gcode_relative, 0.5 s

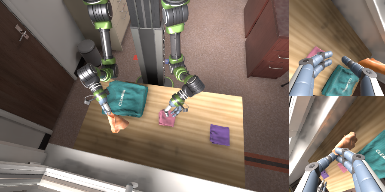R 637 -60 1203, 38 20 -91, -59 -70 -40, 0, tips 0 -6 146, 12 4 147, -12 3 148. L 549 270 1073, 42 -25 -87, 47 -77 44, 23, tips 0 20 145, 12 -19 147, -12 -19 147. Base. Camera 893 293 2022, -41 -19 -89, -21 97 -11

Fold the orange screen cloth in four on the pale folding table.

T1 G91 G1 X-0.1 Y0.1 Z0.0
T2 G91 G1 X-0.1 Y0.1 Z0.0 A0.0 B0.0 C0.0 S22.8
M100 (base) -29.2 109.0 0.0
